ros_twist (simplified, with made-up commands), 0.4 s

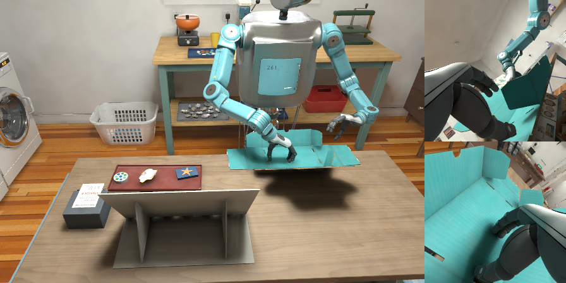R 518 -60 797, 1 1 -100, 5 100 1, 65, tips 15 7 124, 21 86 125, 4 87 125. L 414 203 848, 41 -67 -62, -21 59 -78, 65, tips 15 -7 124, 21 -86 126, 4 -87 125. Base. Camera 1522 -397 1592, -82 4 -57, 5 100 0

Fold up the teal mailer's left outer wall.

right_twist: {linear: {x: 0.000, y: 0.000, z: 0.000}, angular: {x: 0.00, y: 0.00, z: 0.00}}
right_gripper: {position: 0.064}
right_thumb: {thumb_x: 0.000, thumb_y: 0.000, thumb_z: 0.000}
right_index: {index_x: 0.000, index_y: 0.000, index_z: 0.000}
right_middle: {middle_x: 0.000, middle_y: 0.003, middle_z: 0.000}
left_twist: {linear: {x: -0.098, y: 0.066, z: -0.189}, angular: {x: -0.06, y: -0.56, z: 0.41}}
left_gripper: {position: 0.065}
left_thumb: {thumb_x: 0.000, thumb_y: 0.000, thumb_z: 0.000}
left_index: {index_x: 0.000, index_y: 0.000, index_z: 0.000}
left_middle: {middle_x: 0.000, middle_y: 0.000, middle_z: 0.000}
cmd_vel: {linear: {x: 0.000, y: 0.000}, angular: {z: 0.000}}
